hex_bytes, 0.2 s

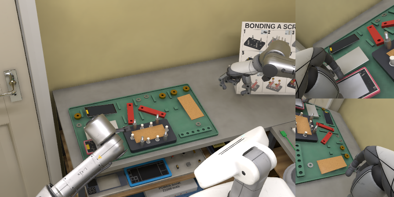R 374 1052 1150, 0 100 0, -90 0 44, 34, tips 14 16 125, 17 86 127, 7 47 80, -11 44 71. L -101 1158 966, 10 99 3, 34 0 -94, 31, tips 14 -18 125, 17 -82 123, 7 -48 70, -11 -46 62. Base. Camera 2049, 3 69 72, 100 -5 0

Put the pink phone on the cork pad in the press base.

800800800800800800AA58008008008008008008008008008008008008C87FB684800800800D8E8008008008008008008007F77F48007F77F3800800800
